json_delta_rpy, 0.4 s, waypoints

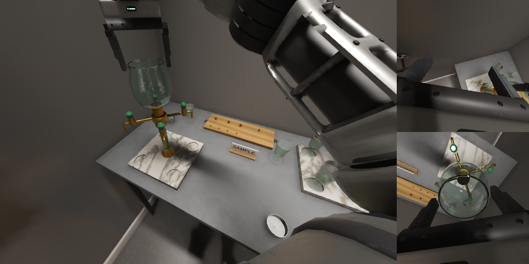R 524 -31 403, 0 0 -100, 11 99 0, 104. L 472 234 546, 67 21 -71, 29 -96 0, 110. Base. Head -20 43. Camera 118 -29 509, 69 -25 -68, -35 -94 0

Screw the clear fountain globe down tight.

{"right": {"position": {"x": 0.0, "y": -0.1, "z": 0.0}, "rotation": {"roll": 0.1, "pitch": 0.0, "yaw": 27.1}}, "left": {"position": {"x": 0.0, "y": 0.1, "z": 0.1}}}
